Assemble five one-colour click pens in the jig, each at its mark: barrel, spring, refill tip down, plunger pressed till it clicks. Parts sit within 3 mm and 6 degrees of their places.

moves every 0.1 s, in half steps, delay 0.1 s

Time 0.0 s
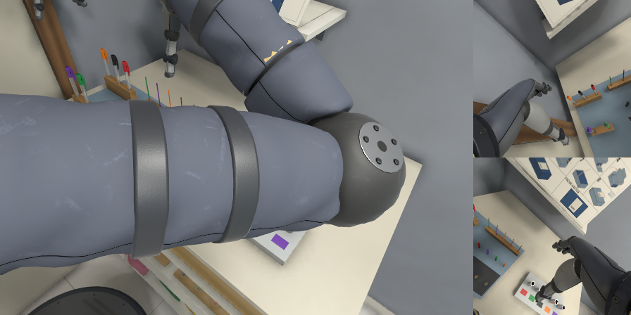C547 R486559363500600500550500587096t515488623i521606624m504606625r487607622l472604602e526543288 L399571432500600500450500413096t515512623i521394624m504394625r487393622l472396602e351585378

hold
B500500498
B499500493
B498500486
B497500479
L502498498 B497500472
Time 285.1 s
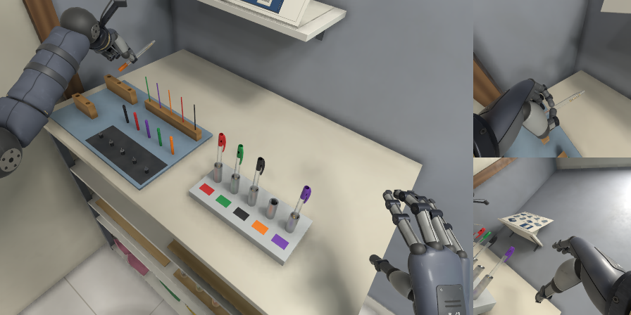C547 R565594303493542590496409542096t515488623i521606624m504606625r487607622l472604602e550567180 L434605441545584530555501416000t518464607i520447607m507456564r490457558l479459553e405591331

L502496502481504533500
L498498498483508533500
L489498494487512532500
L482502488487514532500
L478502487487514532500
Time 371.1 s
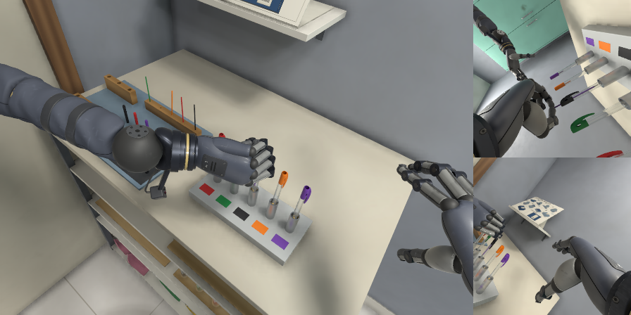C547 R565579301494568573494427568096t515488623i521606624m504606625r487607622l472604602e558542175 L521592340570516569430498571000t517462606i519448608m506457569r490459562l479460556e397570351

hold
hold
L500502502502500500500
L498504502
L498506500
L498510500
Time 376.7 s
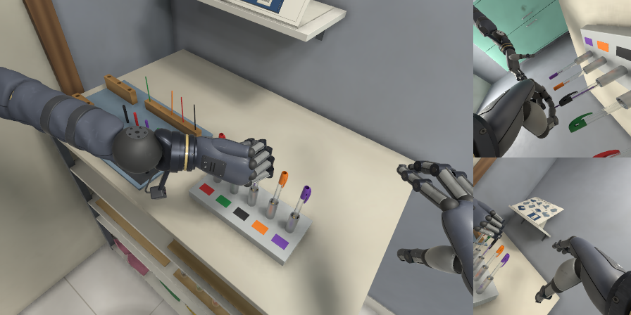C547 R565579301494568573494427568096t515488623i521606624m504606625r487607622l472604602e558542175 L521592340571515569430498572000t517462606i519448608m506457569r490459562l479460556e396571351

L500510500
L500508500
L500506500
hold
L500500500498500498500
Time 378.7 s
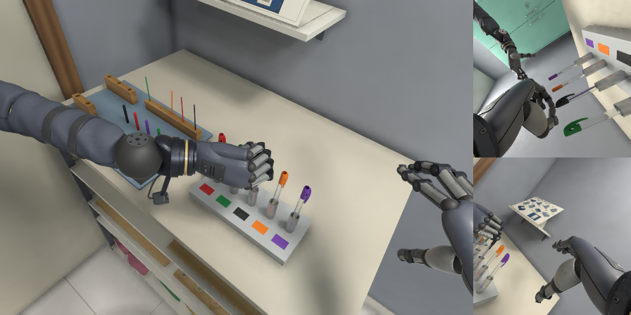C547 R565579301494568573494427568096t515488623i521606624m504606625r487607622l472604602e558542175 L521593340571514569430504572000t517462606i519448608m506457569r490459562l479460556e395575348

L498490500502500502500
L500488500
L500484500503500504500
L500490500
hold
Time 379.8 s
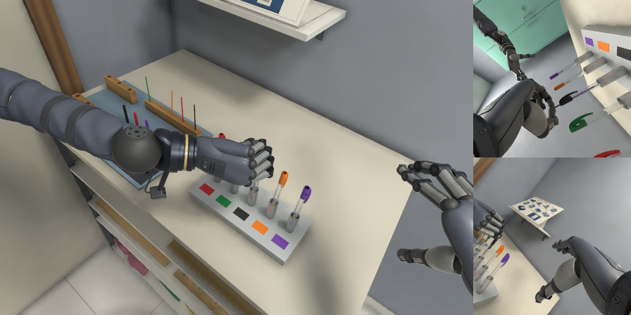C547 R565579301494568573494427568096t515488623i521606624m504606625r487607622l472604602e558542175 L521592340571515569430498572000t517462606i519448608m506457569r490459562l479460556e396571351

hold
hold
L500500500
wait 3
L500504500
L500508500
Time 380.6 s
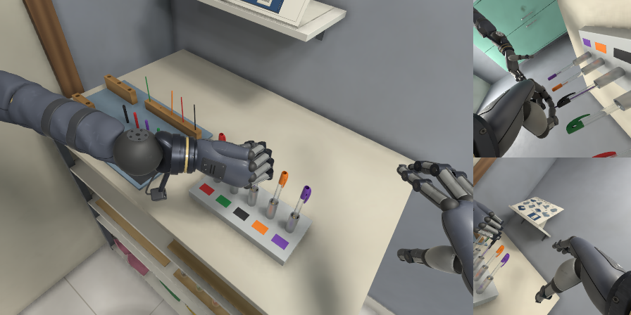C547 R565579301494568573494427568096t515488623i521606624m504606625r487607622l472604602e558542175 L521593340571515569430498572000t517462606i519448608m506457569r490459562l479460556e396572350

L500508500
L500506500
hold
hold
hold
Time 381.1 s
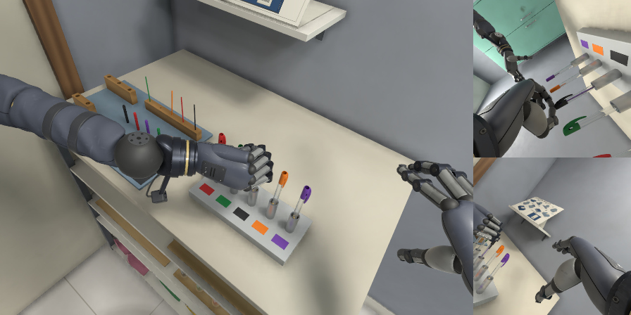C547 R565579301494568573494427568096t515488623i521606624m504606625r487607622l472604602e558542175 L521595340571515569430498572000t517462606i519448608m506457569r490459562l479460556e396573349

L500500500498500498500
L500500500497500496500e498502498
hold
hold
hold
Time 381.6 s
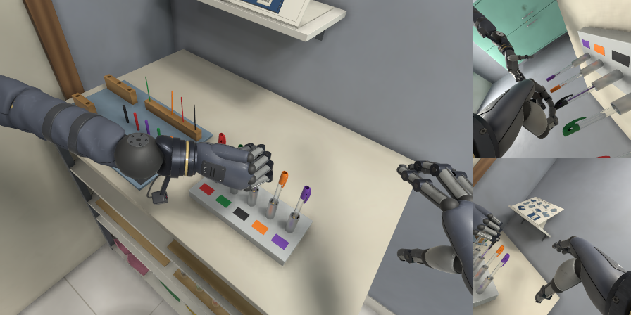C547 R565578301494568573494427568096t515488623i521606624m504606625r487607622l472604602e558542175 L521595340571515569430500572000t517462606i519448608m506457569r490459562l479460556e395574349

L500498500498500498500
L500498500497500496500
hold
hold
hold
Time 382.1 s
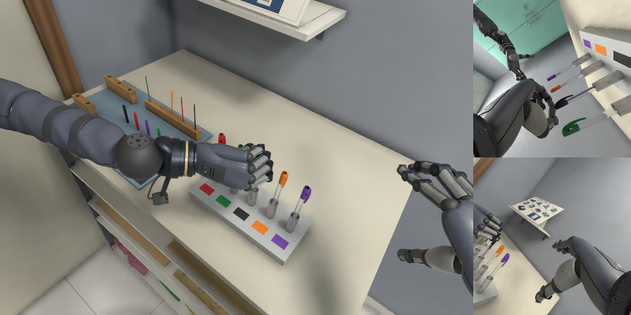C547 R565579301494568573494427568096t515488623i521606624m504606625r487607622l472604602e558542175 L521595340571514569430502572000t517462606i519448608m506457569r490459562l479460556e395575348

hold
hold
hold
L498498500500500498500
L498496500
L500494498
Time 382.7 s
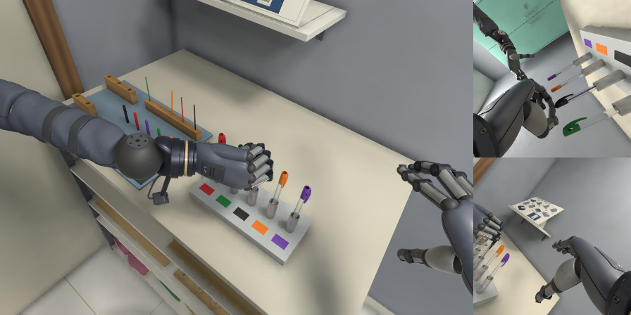C547 R565579301494568573494427568096t515488623i521606624m504606625r487607622l472604602e558542175 L521594340571514569430503572000t517462606i519448608m506457569r490459562l479460556e395575348

L500492498
L500490500500500502500
L500486502
L500484500500500502500
L498484500
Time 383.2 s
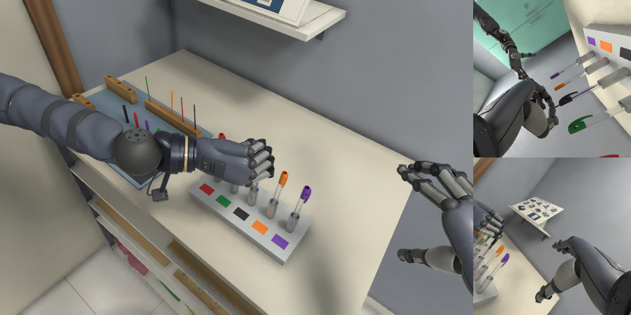C547 R565579301494568573494427568096t515488623i521606624m504606625r487607622l472604602e558542175 L521591340571514569430502572000t517462606i519448608m506457569r490459562l479460556e395573350

hold
L500496500
hold
hold
L500486500
L500468500
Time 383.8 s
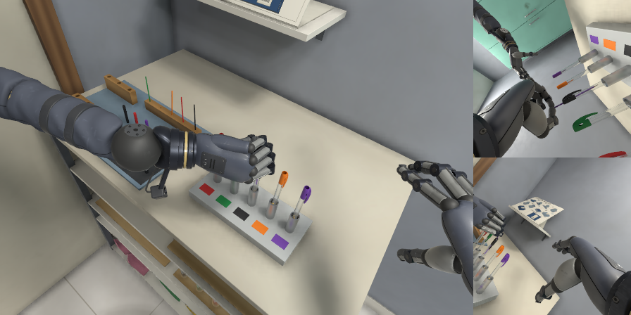C547 R565579301494568573494427568096t515488623i521606624m504606625r487607622l472604602e558542175 L521589340571515569430502572000t517462606i519448608m506457569r490459562l479460556e396571351

L500442500
L500422500
L498406500
L493406505500500502500
L469438525501500504500e474428528
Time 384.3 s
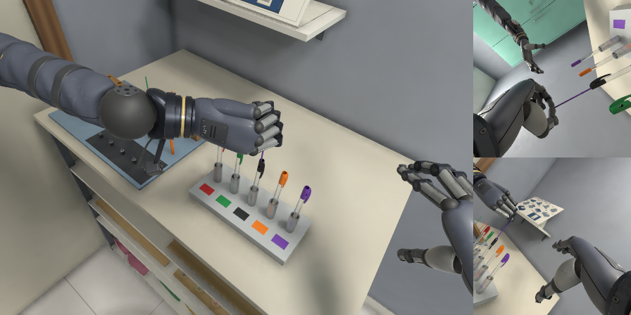C547 R565579301494568573494427568096t515488623i521606624m504606625r487607622l472604602e558542175 L521570340571515569430502572000t517462606i519448608m506457569r490459562l479460556e398560357

L450480542501500508500e442446517
L451504540e444472504
L469510525501500504500e464490499
L487508510e484498498
Le496500499
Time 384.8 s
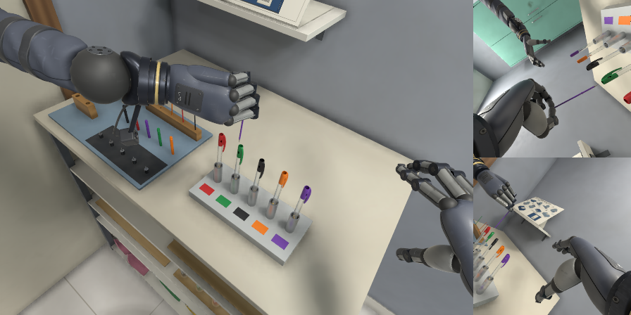C547 R565578302494568573494427568096t515488623i521606624m504606625r487607622l472604602e558542175 L511567348570518569430498572000t517462606i519448608m506457569r490459562l479460556e388549361

hold
hold
L501504506496500499500
L503512510493500497500
L503524508493500497500
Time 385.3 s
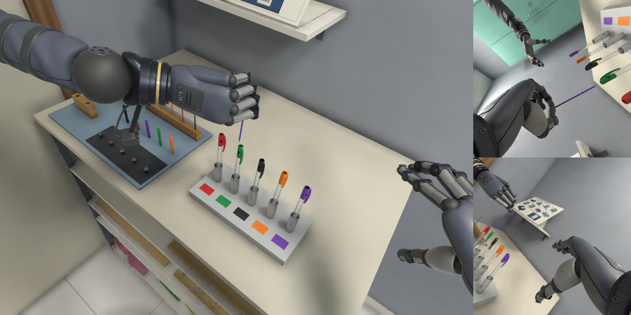C547 R565578301494568573494427568096t515488623i521606624m504606625r487607622l472604602e558542175 L512567349570518569430499572000t517462606i519448608m506457569r490459562l479460556e387549361

L502536502
L500554498
L498568498
L498574498
L497572496
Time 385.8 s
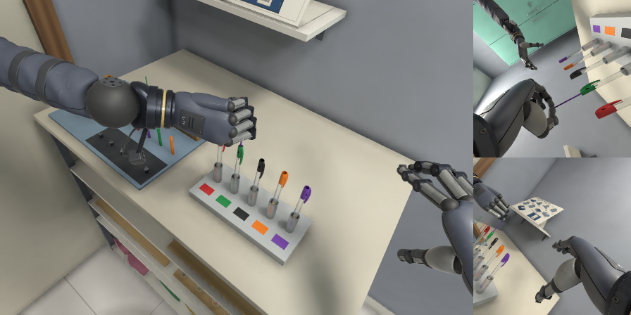C547 R565579301494568573494427568096t515488623i521606624m504606625r487607622l472604602e558542175 L512583349570519568430501572000t517462606i519448608m506457569r490459562l479460556e385562355

L497556496
L498538498e496528484
L500518498e499512494
Le500504498
L500500500
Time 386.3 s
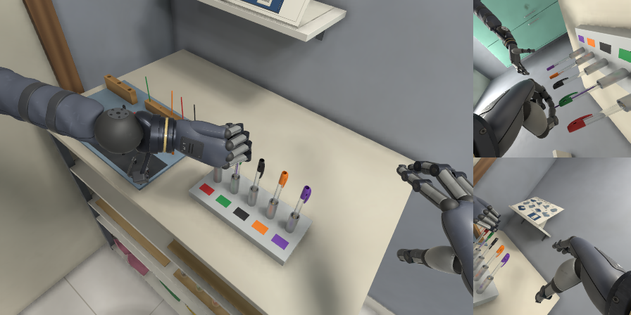C547 R565578301494568573494427568096t515488623i521606624m504606625r487607622l472604602e558542175 L512592348571519568430501572000t517462606i519448608m506457569r490459562l479460556e384569351

hold
L500500500500500498500
L500502498
L498506498501500496500
L498504498
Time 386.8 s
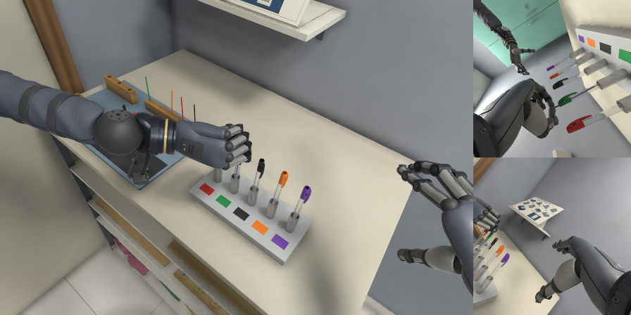C547 R565579301494568573494427568096t515488623i521606624m504606625r487607622l472604602e558542175 L512592348571518568430502572000t517462606i519448608m506457569r490459562l479460556e384570351

hold
L500500500
hold
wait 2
L500504500
L500508500
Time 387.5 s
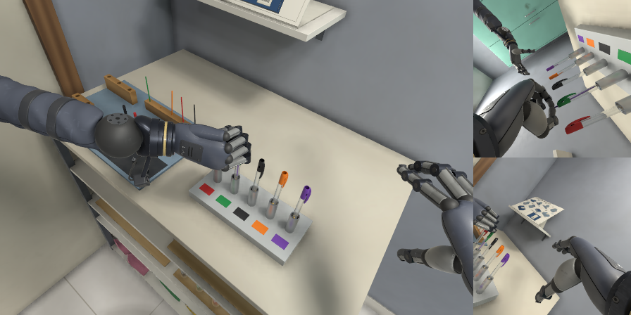C547 R565579301494568573494427568096t515488623i521606624m504606625r487607622l472604602e558542175 L511593348571517568430503572000t517462606i519448608m506457569r490459562l479460556e384572349

L500508500
L500506500
L500504500502500500500
L498502500504500499500
L498500500504500499500
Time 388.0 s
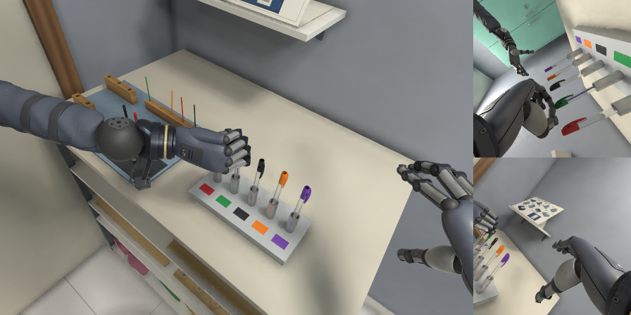C547 R565579301494568573494427568096t515488623i521606624m504606625r487607622l472604602e558542175 L511595348571516569430502572000t517462606i519448608m506457569r490459562l479460556e383573348

L500500498504500499500
L500500498504500499500
L500500500504500501500
hold
hold
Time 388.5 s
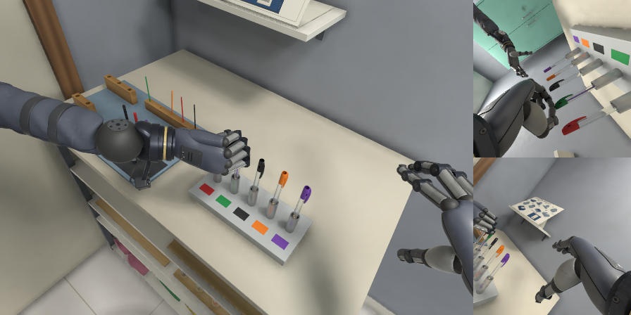C547 R565578301494568573494427568096t515488623i521606624m504606625r487607622l472604602e558542175 L511594348571514569430499572000t517462606i519448608m506457569r490459562l479460556e383574348

hold
hold
L500496500
L500494500
L500490500
L498490500
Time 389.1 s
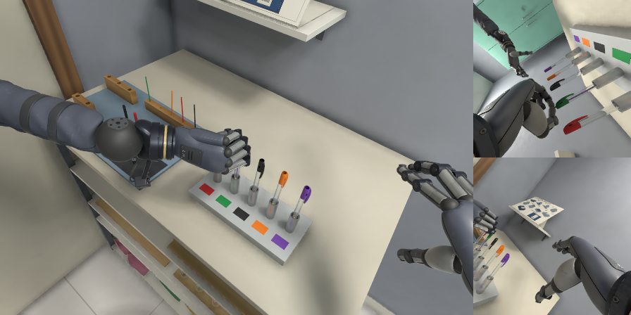C547 R565579301494568573494427568096t515488623i521606624m504606625r487607622l472604602e558542175 L511594348571514569430499572000t517462606i519448608m506457569r490459562l479460556e384573348

L498492500496500499500
L500496498492500499500
L500500500494500501500
L500502500
hold
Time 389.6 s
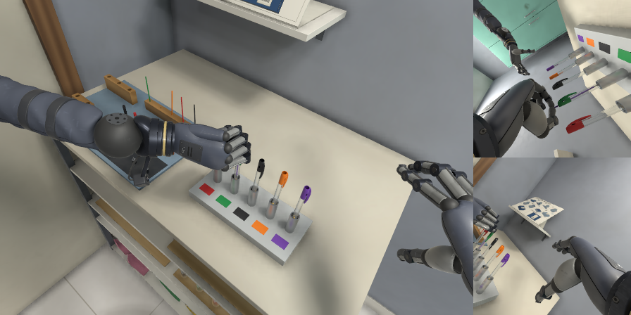C547 R565578301494568573494427568096t515488623i521606624m504606625r487607622l472604602e558542175 L511593348571517569430502572000t517462606i519448608m506457569r490459562l479460556e383572349

hold
hold
L500504500
L500508500
L500508500
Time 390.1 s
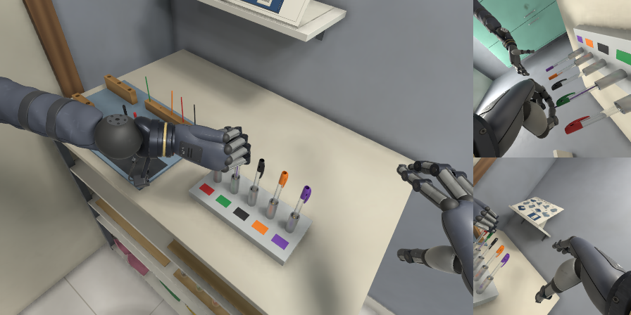C547 R565579301494568573494427568096t515488623i521606624m504606625r487607622l472604602e558542175 L511593348571517569430502572000t517462606i519448608m506457569r490459562l479460556e383572349

L500506500
L500504500
hold
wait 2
L500500500502500500500
hold
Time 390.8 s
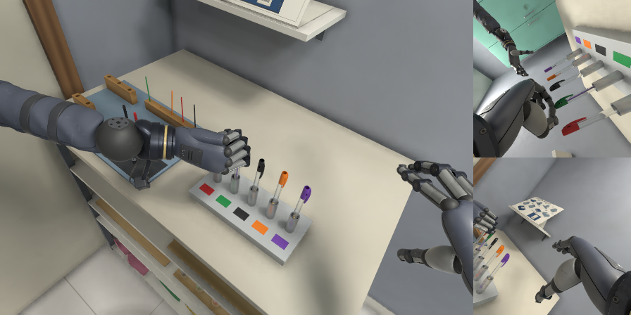C547 R565579301494568573494427568096t515488623i521606624m504606625r487607622l472604602e558542175 L511595348571517569430502572000t517462606i519448608m506457569r490459562l479460556e383573348

L500500500502500498500
L500500500502500498500
hold
hold
hold
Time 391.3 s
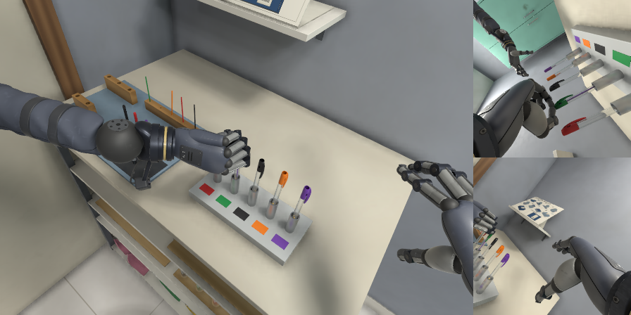C547 R565579301494568573494427568096t515488623i521606624m504606625r487607622l472604602e558542175 L511595348571515569430501572000t517462606i519448608m506457569r490459562l479460556e383574347

L500500500502500500500
hold
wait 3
L500500500502500500500e501496504
hold
hold
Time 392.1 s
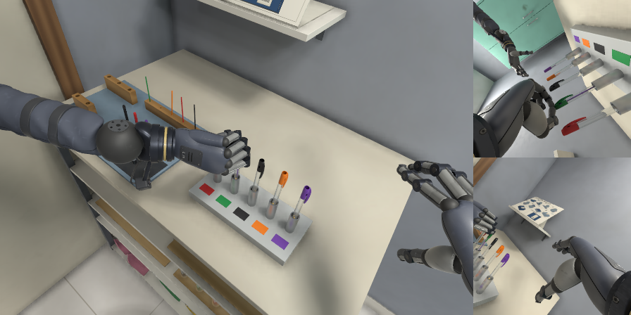C547 R565579301494568573494427568096t515488623i521606624m504606625r487607622l472604602e558542175 L511595348571514569430501572000t517462606i519448608m506457569r490459562l479460556e383574347

hold
L498496500
L498492500
L500488500
L500486500
